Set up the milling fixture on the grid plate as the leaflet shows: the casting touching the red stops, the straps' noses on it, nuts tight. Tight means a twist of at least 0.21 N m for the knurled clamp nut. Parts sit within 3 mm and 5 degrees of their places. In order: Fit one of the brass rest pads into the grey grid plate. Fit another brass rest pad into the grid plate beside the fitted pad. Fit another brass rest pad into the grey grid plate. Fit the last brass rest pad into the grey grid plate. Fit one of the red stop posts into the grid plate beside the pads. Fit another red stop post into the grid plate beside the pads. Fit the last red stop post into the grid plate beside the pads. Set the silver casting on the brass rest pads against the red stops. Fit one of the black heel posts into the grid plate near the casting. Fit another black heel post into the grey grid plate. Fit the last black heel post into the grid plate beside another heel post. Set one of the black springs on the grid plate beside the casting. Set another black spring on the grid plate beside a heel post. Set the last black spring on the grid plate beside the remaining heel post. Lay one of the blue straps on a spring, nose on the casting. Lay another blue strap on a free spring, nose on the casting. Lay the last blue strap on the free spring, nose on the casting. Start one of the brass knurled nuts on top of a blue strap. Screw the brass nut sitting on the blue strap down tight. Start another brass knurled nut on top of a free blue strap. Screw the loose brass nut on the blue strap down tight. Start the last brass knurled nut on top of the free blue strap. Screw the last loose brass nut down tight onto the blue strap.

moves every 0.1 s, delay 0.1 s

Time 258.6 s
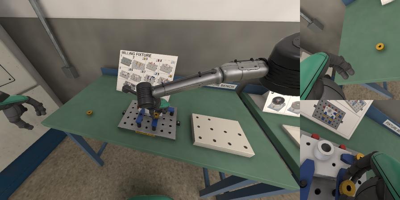C541 R506596331498600501563501577023t514527624i524564625m506566625r490543556l478541551e573519296 L392577305500600501522501402050t515485625i523421626m506421625r490460566l479461560e377554203 E498535

R501500500499555499500e466515507
R501500499499548499500
R501500499499539499500e479503501
R501500498499525500500
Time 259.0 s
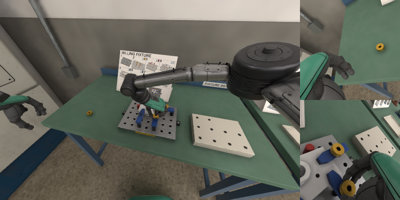C541 R506596331500600500600500506023t513527624i524563625m506567625r490543556l478541551e555525299 L392577305500600501522501402050t515485625i523421626m506421625r490460566l479461560e377554202 E498535

R500500498500510500500
hold
hold
Rt504526491i498488496
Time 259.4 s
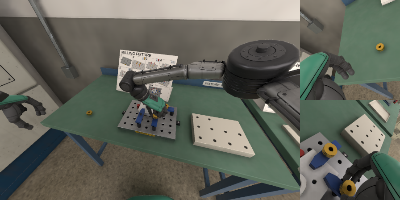C541 R506596331500600501600500497023t513527624i524564625m506567625r490543556l478541551e554525299 L392577305500600501522501402050t515485625i523421626m506421625r490460566l479461560e377554202 E498535

R500500498499499500500t502513497i499494498m500494498
R500500498499496500500t500499500i499500500m500500501
R500500498499491500500i500501500m500501500
R500500498500484500500t499499500i500501500m500502500
R500500498500471501500t499499500i500502500m500502500e512486497
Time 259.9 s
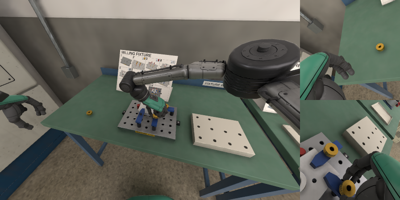C541 R506596331500600500600500506027t514525625i524565625m506568626r490543556l478541551e555523299 L392577305500600501522501402050t515485625i523421626m506421625r490460566l479461560e377554202 E498535

R500500498499459501500t499498500i500503500m500503500
R501499498499450500500t500494500i499508500m500505500r500499502l501498502
R501500499500445500500t501495500m500504500r500498506l500498505e535483491
R502500499500444500500t502497500i500504500r500499504l501498505
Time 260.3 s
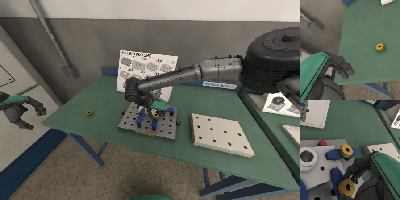C541 R506596330499600500582501557033t513522625i524569626m506571626r490543556l478541551e563519298 L392577305500600501522501402050t515485625i523421626m506421625r490460566l479461560e377554203 E498535

R502500498499444501500t502500500r500499503l500499503
R501500498499443501500r500498503l500500502e550494481
R501499499500443501500r500498504l500500502
R501499499500445501500e543502478
